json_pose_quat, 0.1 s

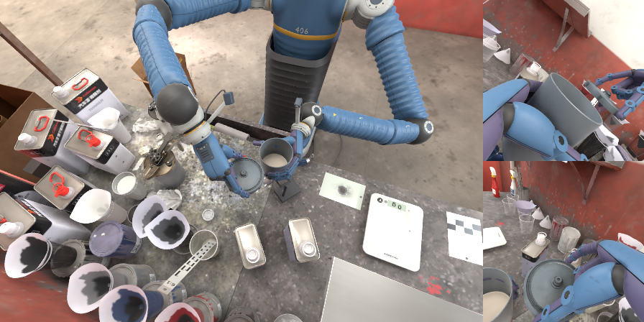R 900 32 286, -24 39 -89, 85 52 0, 64, tips 15 -8 145, 14 106 142, 7 37 66, -9 36 58. L 816 66 212, 69 -72 -4, -72 -69 -2, 100, tips 15 28 137, 22 -91 140, 6 -82 144, -11 -87 138. Camera 1108 157 834, -38 -23 -89, -37 93 -7
{"right": {"position": [0.900, 0.032, 0.286], "rotation": [0.203, -0.475, -0.849, -0.115], "gripper": 0.064, "thumb": [0.015, -0.008, 0.145], "index": [0.014, 0.106, 0.142], "middle": [0.007, 0.037, 0.066], "ring": [-0.009, 0.036, 0.058]}, "left": {"position": [0.816, 0.066, 0.212], "rotation": [0.265, 0.660, -0.291, 0.640], "gripper": 0.100, "thumb": [0.015, 0.028, 0.137], "index": [0.022, -0.091, 0.140], "middle": [0.006, -0.082, 0.144], "ring": [-0.011, -0.087, 0.138]}}

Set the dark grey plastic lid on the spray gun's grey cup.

{"right": {"position": [0.864, 0.055, 0.316], "rotation": [0.209, -0.434, -0.870, -0.105], "gripper": 0.049, "thumb": [0.017, 0.035, 0.147], "index": [0.016, 0.053, 0.137], "middle": [0.007, 0.037, 0.065]}, "left": {"rotation": [0.266, 0.662, -0.291, 0.637], "gripper": 0.086, "thumb": [0.015, -0.006, 0.146], "index": [0.021, -0.065, 0.139], "middle": [0.006, -0.056, 0.136], "ring": [-0.011, -0.076, 0.136]}}
